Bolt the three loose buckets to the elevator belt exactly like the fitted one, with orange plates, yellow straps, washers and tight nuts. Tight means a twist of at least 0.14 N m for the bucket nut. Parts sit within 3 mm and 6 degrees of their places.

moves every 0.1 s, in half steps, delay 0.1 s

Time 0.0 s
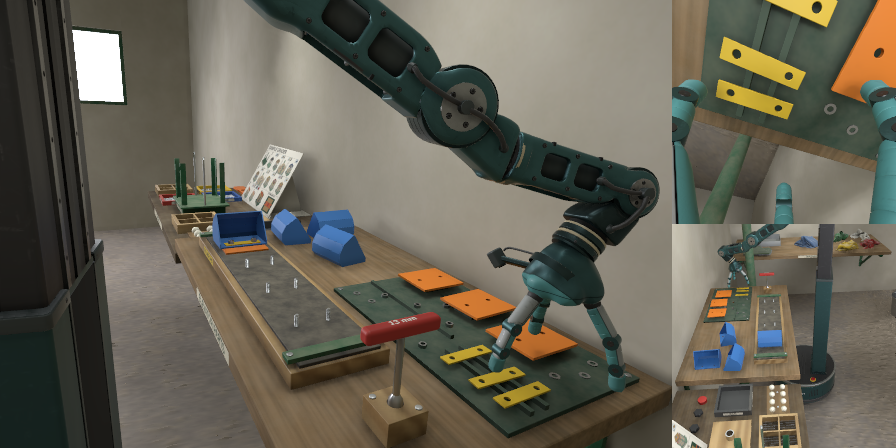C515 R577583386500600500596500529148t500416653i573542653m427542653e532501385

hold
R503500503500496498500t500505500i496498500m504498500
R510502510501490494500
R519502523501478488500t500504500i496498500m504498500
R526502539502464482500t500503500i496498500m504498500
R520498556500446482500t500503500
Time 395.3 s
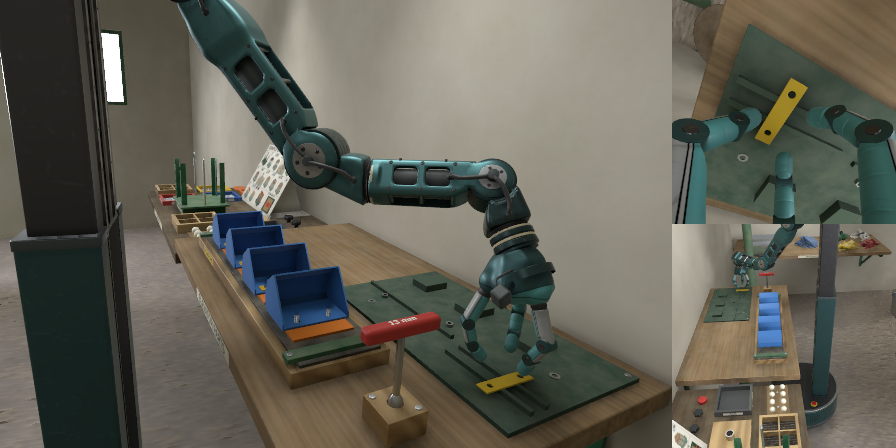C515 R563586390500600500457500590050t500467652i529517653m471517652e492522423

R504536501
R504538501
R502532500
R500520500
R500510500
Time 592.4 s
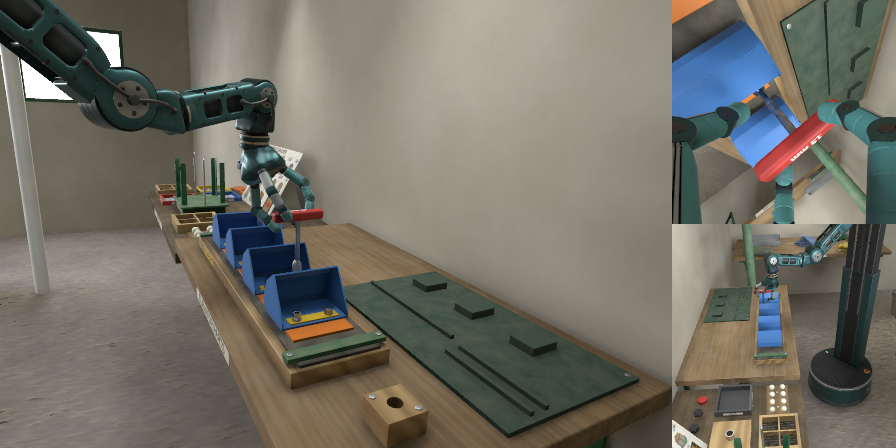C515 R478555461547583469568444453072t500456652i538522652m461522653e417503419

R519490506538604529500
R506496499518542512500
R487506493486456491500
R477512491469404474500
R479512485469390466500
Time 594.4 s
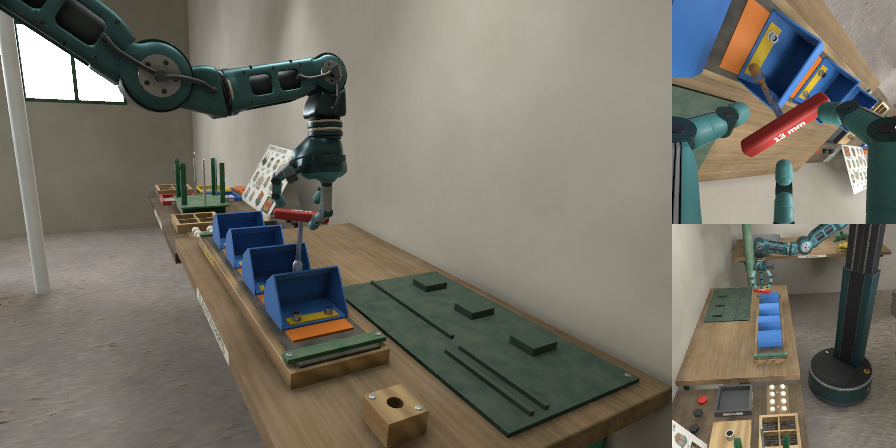C515 R486549453472588538446453570072t500456652i538522652m461522653e435495407

R497532503492482492500
R488522489518564519500
R484516480535604524500
R479512483541612520500
R473510492539612511500
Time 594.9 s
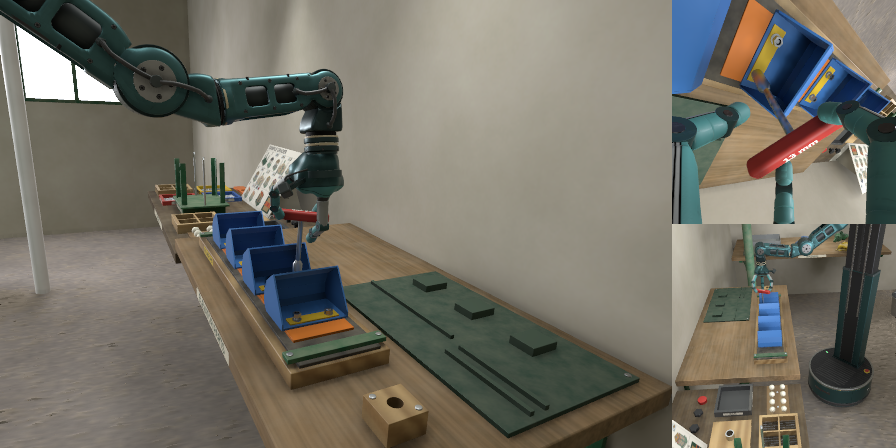C515 R484555453480584551467445577072t500456652i538522652m461522653e434497406

R467508501532612505500
R467504509518610500500
R473502512509608498500
R480502514504608499500
R484502517502610500500
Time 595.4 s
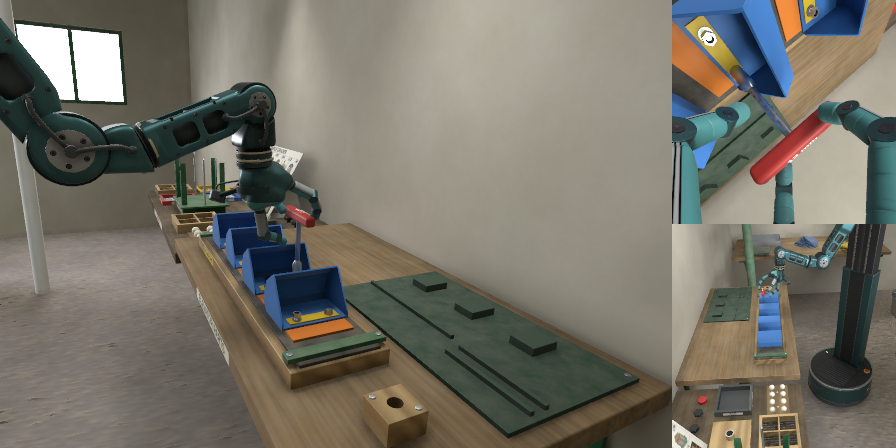C515 R479556454543571556542430557072t500456652i538522652m461522653e412519395

R489500520500610502500
R493500523499608504500
R496498526500608508500
R502496525502612519500
R507492524508614528500
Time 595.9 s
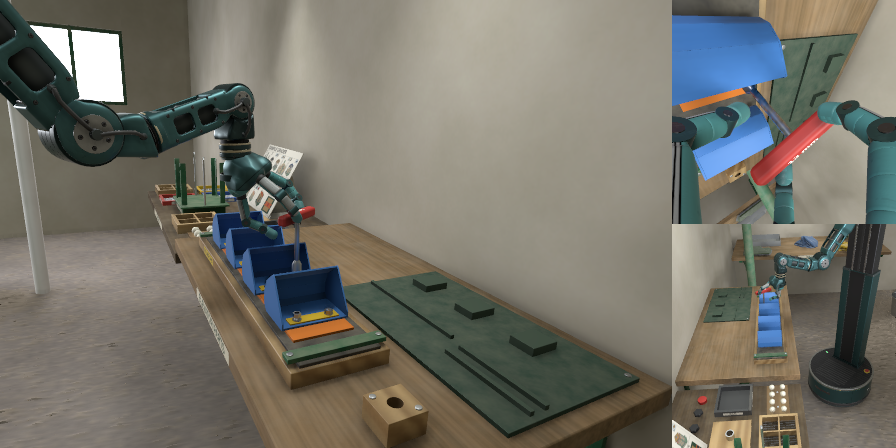C515 R477556459567574494574433493072t500456652i538522652m461522653e408515409

R512490521519612535500
R517490514529610535500m501499499
R521490509536608531500
R516490504533588524500
R508494502520546513500
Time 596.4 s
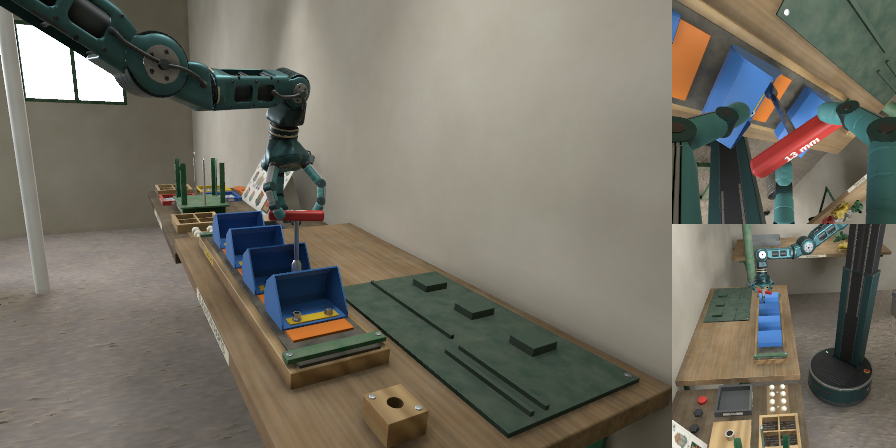C515 R480554463516593468540464416071t500456652i538522652m462522652e428490422

R500500500
Rm500500501
hold
hold
hold
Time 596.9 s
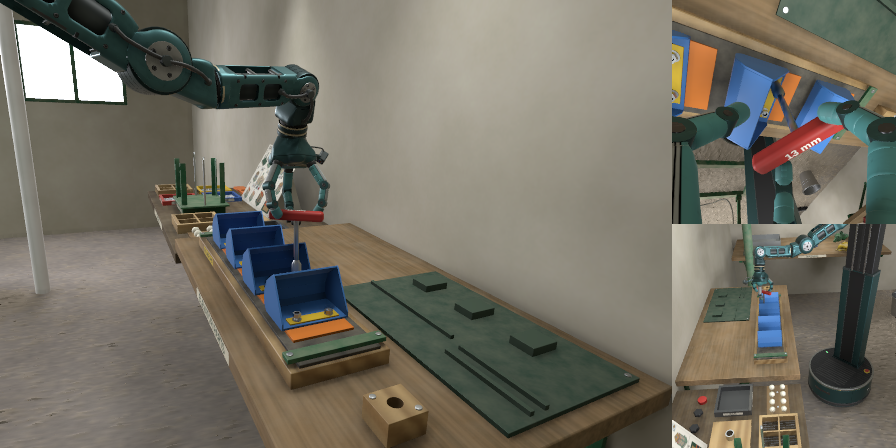C515 R480553463509595471530470410072t500456652i538522652m462522653e431489420

R503500497
hold
R500500500
hold
hold
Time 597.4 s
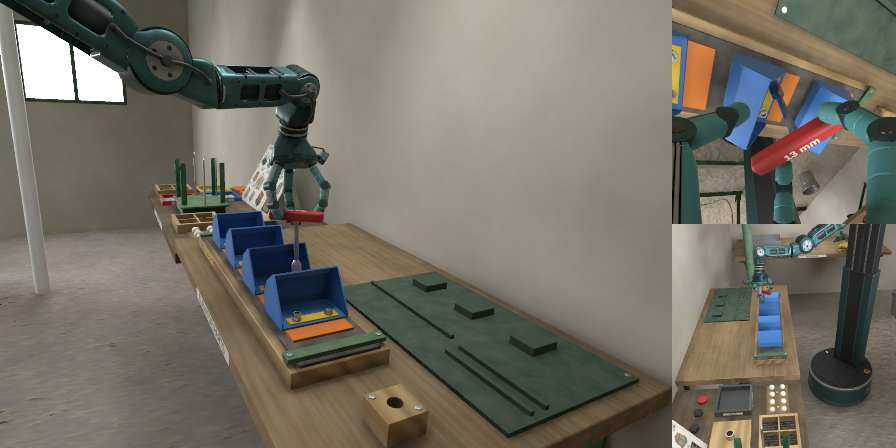C515 R480553463510595471530470410072t500456652i538522652m462522653e431489420

hold
R491506496482456490500
R480510489466410478500
R476512486464392469500
R479510483471390465500
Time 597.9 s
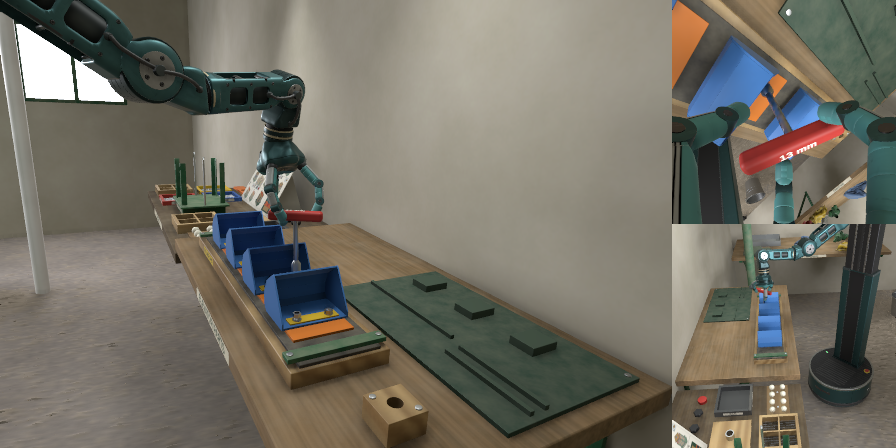C515 R479555461533588466560452436072t500456652i538522652m462522653e426492422

R486504478483390467500
R494498472490392471500
R503486470498392481500
R508476473500392490500
R511476480501392496500
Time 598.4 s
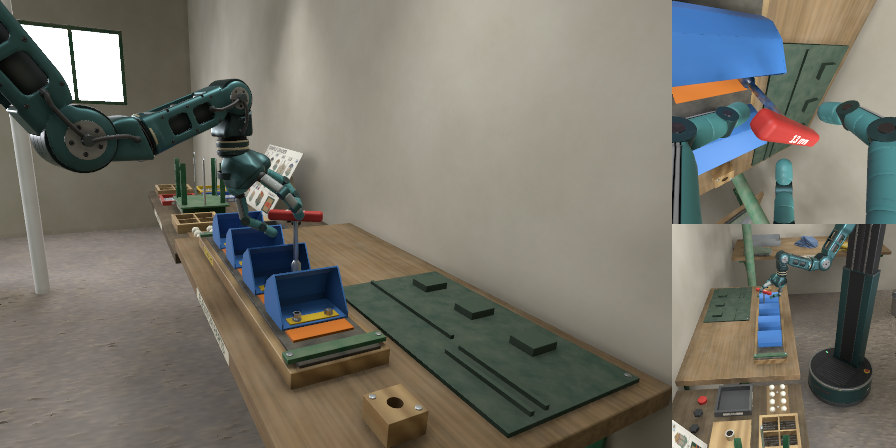C515 R478552455566571522568430522072t500456652i538522652m462522653e407518402

R514482483500392498500
R518488486498392500500
R521492488498392500500
R524496493493390503500
R525496498481388502500
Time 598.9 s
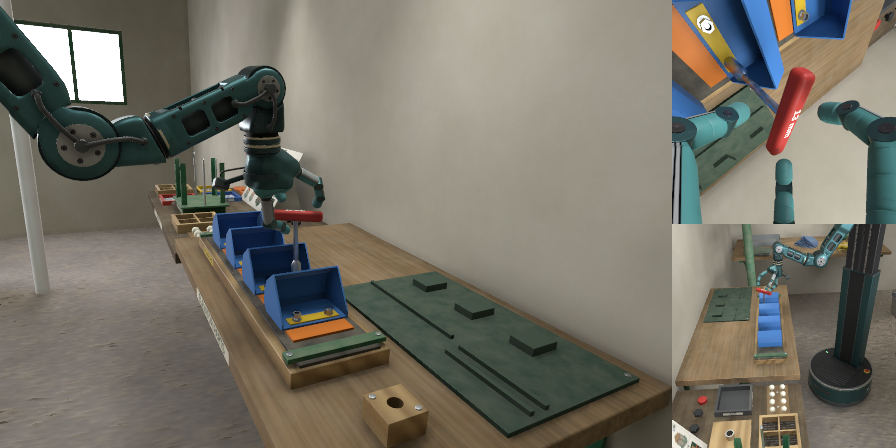C515 R481550453523572566524430567071t500456652i538522652m462522653e415517395

R526492502472386498500
R523490509463388490500
R519500515459390480500
R512522517462392471500
R505534513475426476500
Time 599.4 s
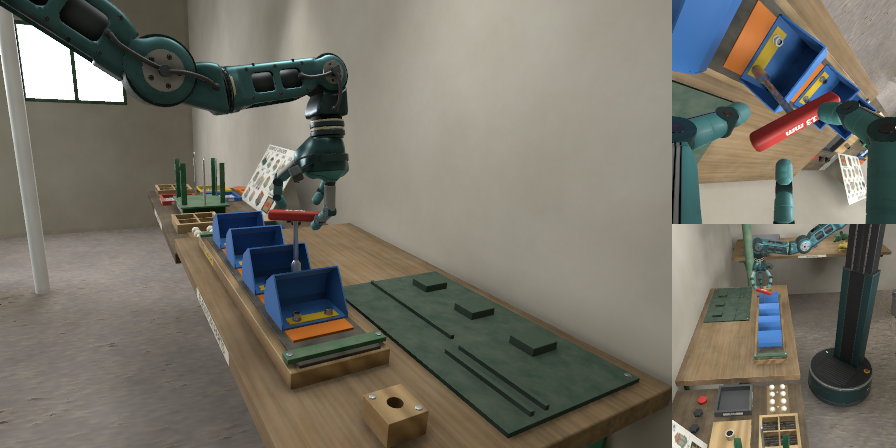C515 R486549453471589534441455567071t500456652i538522652m462522653e436493408

R494528499502508500500
R487518485526578522500
R482514480537608525500
R477512484539612517500
R471510493535614508500
